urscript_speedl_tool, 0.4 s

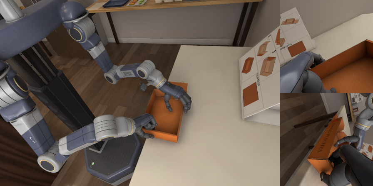R -54 571 303, 48 85 -21, 36 3 93, 3, tips 15 34 123, 16 58 123, 7 46 61, -10 43 56, -21 41 51. L 70 575 413, 13 93 -35, -89 26 37, 55, tips 15 -12 124, 21 -82 125, 4 -83 125, -12 -84 122, -27 -86 109. Base. Camera 600, -14 72 68, 98 19 0

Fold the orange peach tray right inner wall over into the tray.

speedl(in_tool([0.000, 0.000, -0.001, 0.00, 0.00, 0.00]), a=5) # right
rq_move(216) # right
set_thumb([0.001, -0.009, 0.002]) # right
set_index([-0.001, 0.012, 0.003]) # right
set_middle([0.000, -0.004, 0.024]) # right
set_ring([0.001, -0.007, 0.015]) # right
set_little([-0.002, -0.005, 0.014]) # right
speedl(in_tool([0.000, 0.001, -0.001, 0.00, 0.00, 0.00]), a=5) # left
rq_move(82) # left
set_thumb([0.000, 0.000, 0.000]) # left
set_index([0.000, 0.000, 0.000]) # left
set_middle([0.000, 0.000, 0.000]) # left
set_ring([0.000, 0.000, 0.000]) # left
set_little([0.000, 0.000, 0.000]) # left
set_base([0.000, 0.000, 0.000])
